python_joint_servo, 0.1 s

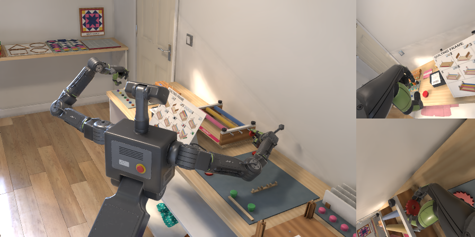R joints 59 51 -42 58 101 -52 95, 688 -372 887, 59 81 0, 43 -31 -85, 39, tips 15 19 124, 24 73 125, 6 73 125, -10 43 56, -22 42 51. L joints 88 79 -37 109 90 -79 16, 441 359 1136, 40 -12 -91, -88 24 -42, 16, tips 17 -26 107, 17 -69 108, 6 -44 74, -10 -40 66, -22 -39 60. Torso joints 279. Base. Camera -1182 -676 1857, 83 35 -44, 41 -91 6
right.servo_j([1.022, 0.886, -0.728, 1.011, 1.764, -0.901, 1.652])
right.gripper.move(0.039)
right.move_thumb(0.015, 0.019, 0.124)
right.move_index(0.024, 0.073, 0.125)
right.move_middle(0.006, 0.073, 0.125)
right.move_ring(-0.010, 0.043, 0.056)
right.move_little(-0.022, 0.042, 0.051)
left.servo_j([1.537, 1.379, -0.649, 1.902, 1.577, -1.374, 0.285])
left.gripper.move(0.016)
left.move_thumb(0.017, -0.026, 0.107)
left.move_index(0.017, -0.069, 0.108)
left.move_middle(0.006, -0.044, 0.074)
left.move_ring(-0.010, -0.040, 0.066)
left.move_little(-0.022, -0.039, 0.060)
torso.move(0.279)
base.move(0.000, 0.000, 0.000)

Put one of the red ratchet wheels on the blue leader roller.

right.servo_j([1.027, 0.879, -0.730, 1.007, 1.759, -0.900, 1.656])
right.gripper.move(0.024)
right.move_thumb(0.017, 0.039, 0.120)
right.move_index(0.023, 0.062, 0.123)
right.move_middle(0.006, 0.063, 0.123)
right.move_ring(-0.010, 0.044, 0.055)
right.move_little(-0.021, 0.042, 0.051)
left.move_little(-0.021, -0.039, 0.059)
